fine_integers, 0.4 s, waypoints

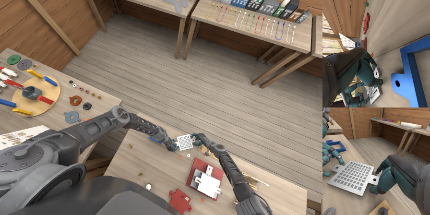R 384 -187 16, -26 35 -90, 78 62 1, 29, tips 15 16 124, 15 77 125, 6 44 75, -10 40 67. L 284 -65 13, 41 -50 -77, 78 63 0, 30, tips 14 -16 124, 15 -77 125, 6 -44 74, -10 -40 66. Base. Camera 208 24 994, 30 15 -94, 44 -90 0
38421,-18667,1577,-11841,-24554,-2869,2899,1533,1646,12414,1545,7717,12516,606,4374,7477,-989,4028,6653,28369,-6462,1287,10686,22396,-3864,2968,1432,-1561,12435,1465,-7704,12529,624,-4354,7417,-993,-4023,6616,0,0,0

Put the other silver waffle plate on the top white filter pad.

38409,-18686,1413,-11861,-24565,-2845,2389,1444,2018,12415,1445,7317,12516,590,4395,7505,-985,4045,6603,28390,-6435,1161,10682,22397,-3829,2283,1525,-2088,12427,1522,-7224,12520,623,-4357,7486,-991,-4021,6589,-2,-14,-3
